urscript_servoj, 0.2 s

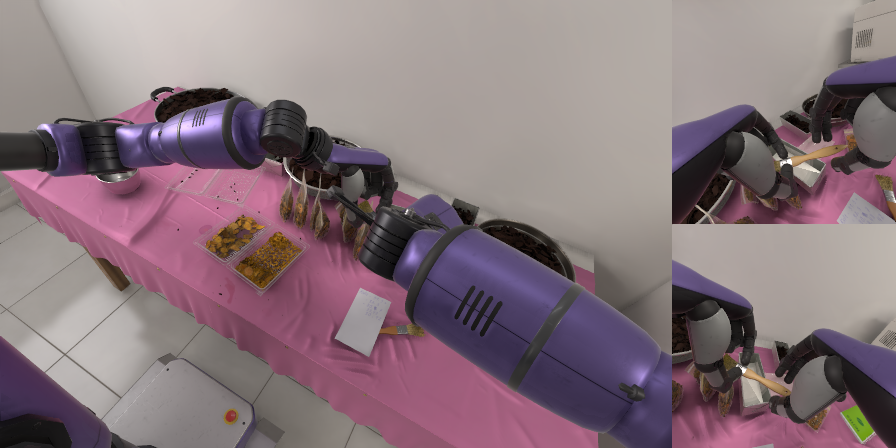R joints 111 66 -119 136 31 -72 113, 707 -391 182, 29 15 -94, 88 -42 21, 44, tips 26 47 218, 41 117 220, 10 117 219, -18 70 115, -38 69 104. L joints 66 -1 -65 88 32 -69 62, 759 -294 171, -2 -40 -92, -93 34 -12, 5, tips 29 -58 197, 31 -99 199, 11 -79 111, -18 -75 99, -39 -73 89. Torso joints 412. Camera 169 -429 779, 62 25 -74, 47 -87 10
servoj([1.9306, 1.1570, -2.0714, 2.3711, 0.5455, -1.2595, 1.9791]) # right
rq_move(189) # right
set_thumb([0.026, 0.047, 0.218]) # right
set_index([0.041, 0.117, 0.220]) # right
set_middle([0.010, 0.117, 0.219]) # right
set_ring([-0.018, 0.070, 0.115]) # right
set_little([-0.038, 0.069, 0.104]) # right
servoj([1.1449, -0.0105, -1.1333, 1.5370, 0.5669, -1.1999, 1.0901]) # left
rq_move(248) # left
set_thumb([0.029, -0.058, 0.197]) # left
set_index([0.031, -0.099, 0.199]) # left
set_middle([0.011, -0.079, 0.111]) # left
set_ring([-0.018, -0.075, 0.099]) # left
set_little([-0.039, -0.073, 0.089]) # left
set_torso([0.412])

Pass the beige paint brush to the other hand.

servoj([1.9091, 1.1555, -2.0693, 2.3654, 0.5231, -1.2433, 2.0019]) # right
rq_move(188) # right
set_ring([-0.017, 0.070, 0.115]) # right
set_little([-0.037, 0.068, 0.104]) # right
servoj([1.1449, -0.0112, -1.1335, 1.5353, 0.5700, -1.2002, 1.0885]) # left
rq_move(255) # left
set_thumb([0.031, -0.065, 0.195]) # left
set_index([0.032, -0.093, 0.196]) # left
set_middle([0.011, -0.079, 0.110]) # left
set_ring([-0.018, -0.076, 0.098]) # left
set_little([-0.038, -0.073, 0.090]) # left
